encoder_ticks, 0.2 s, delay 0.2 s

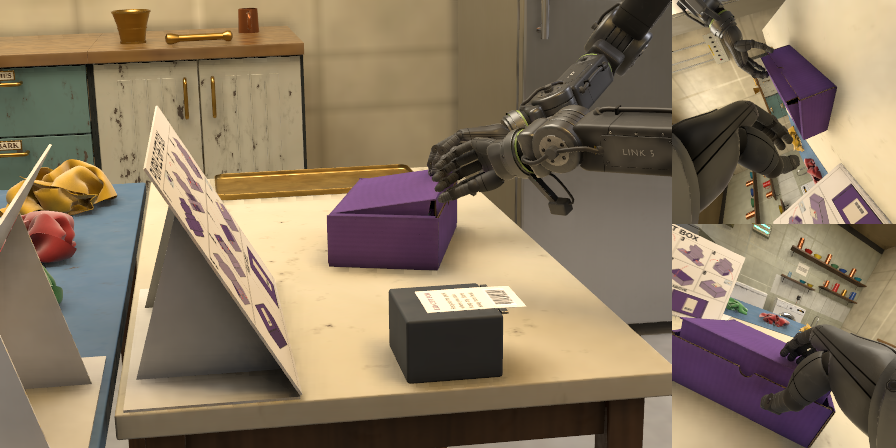R joints 30 40 -82 112 -34 -51 110, 449 -36 101, 40 41 -82, 90 2 44, 56, tips 12 6 105, 18 73 105, 4 76 105, -10 78 102, -23 76 91. L joints -25 41 -8 123 48 -19 -89, 426 221 139, 88 13 -46, -15 99 0, 16, tips 13 -25 104, 17 -53 105, 4 -53 105, -10 -54 102, -23 -56 92. Torso joints 766. Base. Camera 214 1699 497, 23 -94 -26, -97 -23 -3
2392,2508,1115,3323,1663,1467,3299,56,12,6,105,18,73,105,4,76,105,-10,78,102,-23,76,91,1760,2515,1960,3446,2592,1828,1031,16,13,-25,104,17,-53,105,4,-53,105,-10,-54,102,-23,-56,92,766,0,0,2048

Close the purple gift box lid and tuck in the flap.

2420,2505,1108,3310,1798,1479,3258,57,13,5,105,18,74,105,3,75,105,-10,78,102,-22,74,92,1761,2515,1959,3446,2592,1827,1032,16,13,-25,104,17,-53,105,4,-53,105,-10,-54,102,-23,-56,92,766,0,0,2048
